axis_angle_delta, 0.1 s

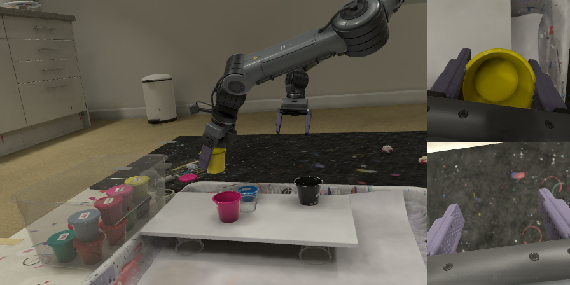R 382 -25 188, 8 56 -82, 100 -1 9, 94. L 581 351 192, 41 -8 -91, -20 -98 0, 67. Base. Camera 254 1264 480, 31 -92 -24, -95 -30 -10

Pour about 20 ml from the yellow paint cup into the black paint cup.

right position: -0.2 0.1 0.0; rotation: 0.56 0.82 0.12 0.1
left position: -4.3 0.6 0.2; rotation: 0.09 0.41 -0.91 6.1; gripper: 6.3
